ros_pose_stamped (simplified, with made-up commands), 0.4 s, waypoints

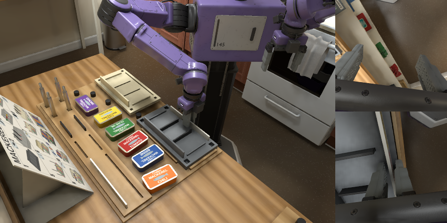R 395 -201 43, 0 0 -100, -62 79 -1, 18. L 346 97 258, 0 0 -100, 0 100 0, 94. Base. Camera 1132 -341 757, -74 6 -67, 4 100 4
right_pose: {position: {x: 0.3945, y: -0.2008, z: 0.0435}, orientation: {x: -0.325, y: 0.946, z: -0.003, w: 0.001}}
right_gripper: {position: 0.0178}
left_pose: {position: {x: 0.3456, y: 0.0966, z: 0.2578}, orientation: {x: 0.000, y: -1.000, z: 0.000, w: 0.000}}
left_gripper: {position: 0.0940}
base: {forward: 0.0000, left: 0.0000, turn_left: 0.000}

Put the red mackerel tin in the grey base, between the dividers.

right_pose: {position: {x: 0.3971, y: -0.2062, z: 0.0726}, orientation: {x: -0.305, y: 0.952, z: -0.002, w: 0.000}}
left_pose: {position: {x: 0.3457, y: 0.0965, z: 0.2578}, orientation: {x: 0.000, y: -1.000, z: 0.000, w: 0.000}}
base: {forward: -0.0001, left: 0.0000, turn_left: 0.000}
